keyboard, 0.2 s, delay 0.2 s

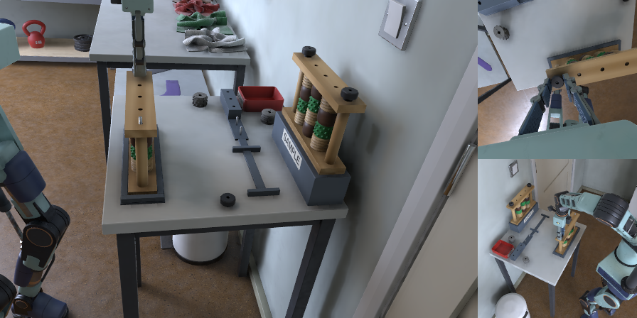R -182 352 846, 0 100 1, 23 1 -97, 30. Camera 541, 6 57 82, 99 -11 0

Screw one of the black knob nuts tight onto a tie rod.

> x10
